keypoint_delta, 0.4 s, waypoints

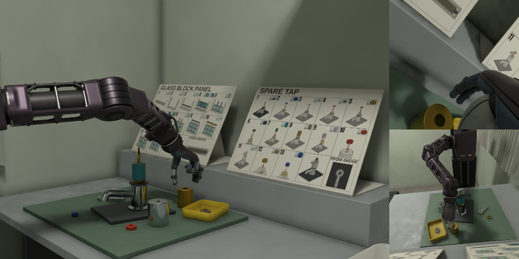R -26 306 1333, 0 100 0, 86 0 52, 57, tips 12 4 105, 20 74 105, 5 74 105, -8 33 55, -18 33 50. Camera 1202, 0 11 99, 100 -1 0

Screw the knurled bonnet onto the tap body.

R499525500505501502497501498t500502500i500498500m500498500r500500499l500500500
